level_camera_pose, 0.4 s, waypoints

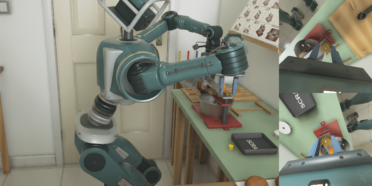R 368 423 1243, 0 100 1, -99 0 12, 37. L 339 420 1453, 0 100 0, 74 0 68, 37. Base. Camera 579, 0 33 94, 100 -1 0
R592606561500600501401500512037 L585605613500600500574500568037 B500500500

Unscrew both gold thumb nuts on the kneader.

R592606561500600501453499588037 L585605613500600500598500479037
